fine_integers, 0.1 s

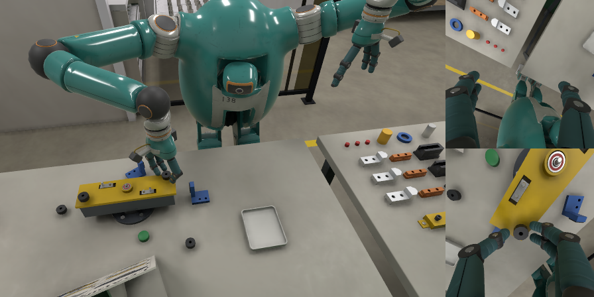R 401 -272 954, 0 0 -100, -80 -60 0, 32, tips 0 -25 145, 12 24 147, -12 24 147. L 300 270 1152, 1 0 -100, 42 -91 1, 126, tips 0 75 145, 12 -74 147, -12 -74 147. Base. Camera 918 -227 1548, -70 15 -70, 19 98 2
40131,-27225,95422,28033,-14106,20,3247,0,-2536,14549,1151,2397,14656,-1152,2446,14665,30020,27009,115191,30634,6744,145,12610,0,7514,14545,1152,-7403,14656,-1152,-7404,14656,0,0,0

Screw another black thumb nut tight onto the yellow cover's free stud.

40063,-27102,95422,30617,-6906,32,3226,0,-2547,14546,1151,2432,14665,-1151,2387,14654,29991,27028,115187,30634,6742,144,12610,0,7514,14545,1152,-7403,14656,-1151,-7404,14656,1,-11,0
